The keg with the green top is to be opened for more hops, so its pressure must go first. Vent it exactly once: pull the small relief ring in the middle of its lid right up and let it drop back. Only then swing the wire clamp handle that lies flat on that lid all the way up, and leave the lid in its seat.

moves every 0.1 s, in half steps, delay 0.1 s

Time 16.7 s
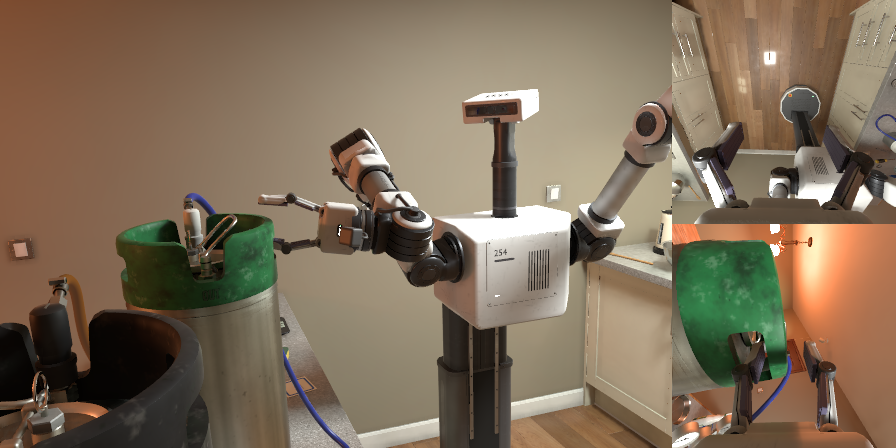C511 R475535443401488493512401503050e514517521 L700528481500600500403500475096e683512549

R529470505520498428490
R498460504517494425500
R478458507513492423491
R465458507510486423500
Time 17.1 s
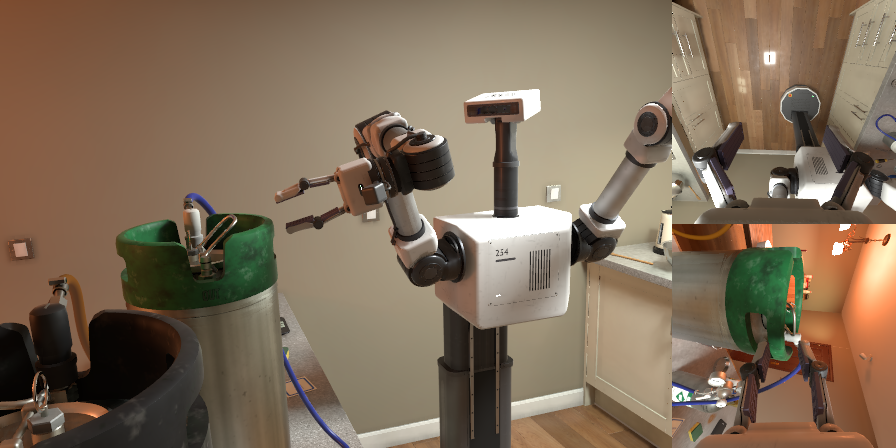C511 R482531443406532494468406490037e523510525 L701528481500600500403500475096e683512549

R461460505509478424493
R457464503503472429500
R455472505496468434500
R456490502490472449500
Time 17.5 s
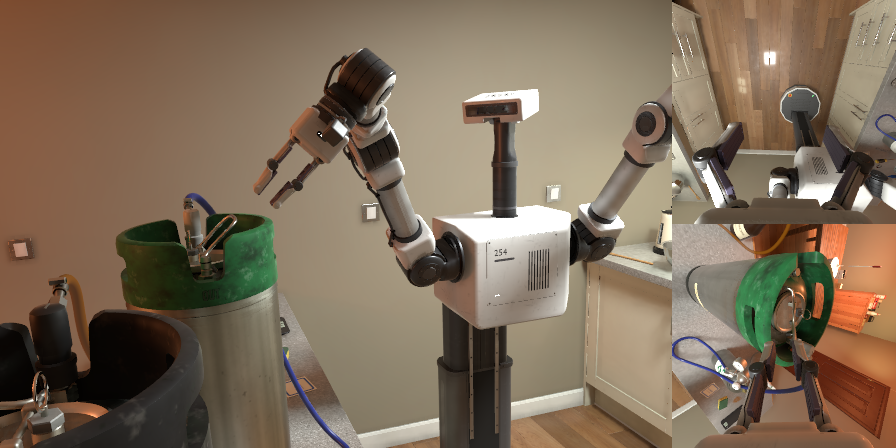C511 R476524443430571489432430480022e519513523 L700528482500600500403500475096e683512549

R459510499490478465500
R472520497494488482500
R489516499 L502500506
R501506502
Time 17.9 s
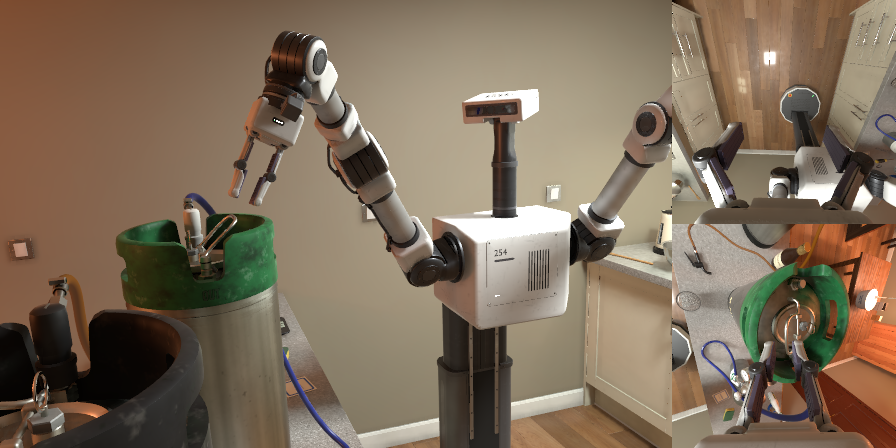C511 R466524443460588475417454469022e512520518 L700528481500600500403500475096e683512549

hold
R505498506500500503500
hold
hold
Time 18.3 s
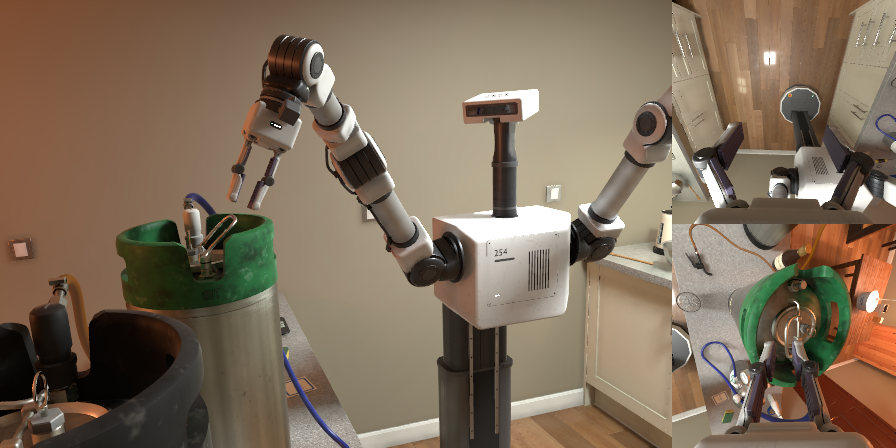C511 R466525442460588474417453469022e512520518 L701528481500600500403500475096e683512549

hold
hold
hold
R507498505
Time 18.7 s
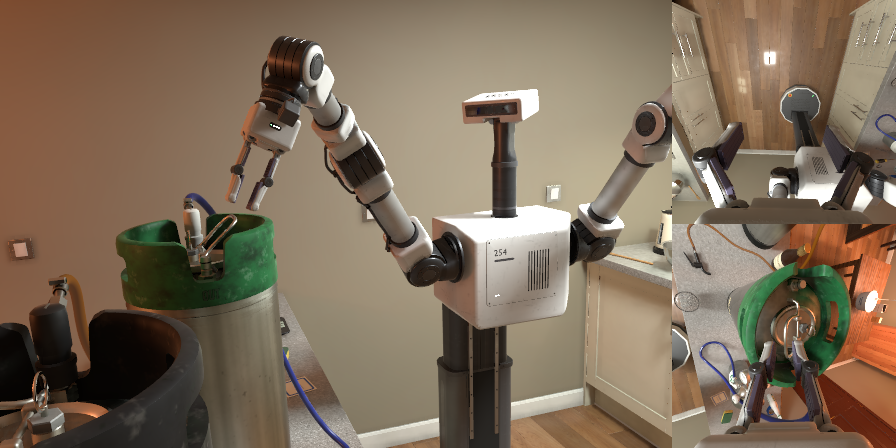C511 R466525442460588474417453469022e511520519 L700528481500600500403500475096e683512549

hold
hold
hold
R495506504
